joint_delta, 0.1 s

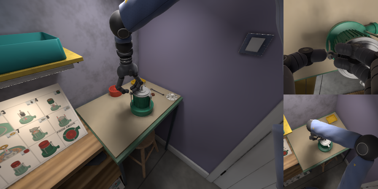R joints 141 12 -133 112 -48 36 -106, 682 -26 163, 0 -4 -100, 33 -94 4, 13, tips 0 -19 159, 15 17 160, -15 17 160. Torso joints 525. Base. Head -8 36. Camera 142 -16 536, 80 -12 -59, -15 -99 0

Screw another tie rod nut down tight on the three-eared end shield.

R518481474505539507262499t500500500i500500499m500500500 B500500500 E500500
